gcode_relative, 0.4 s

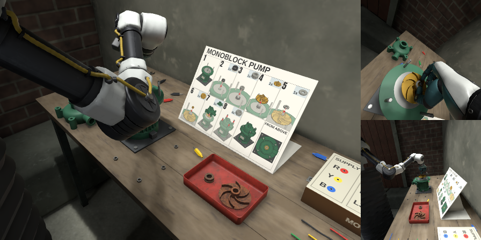R 496 -379 200, 0 0 -100, 85 53 0, 9, tips 17 30 106, 17 65 108, 6 43 74, -10 40 66, -22 39 59. Base. Camera -315 -439 592, 82 -9 -57, -12 -99 -1

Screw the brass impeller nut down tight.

G91 G1 X0.0 Y0.0 Z0.0 A0.0 B0.0 C0.0 S2.2
M100 (thumb) 0.1 3.9 -0.1
M100 (index) 1.0 -5.6 0.1
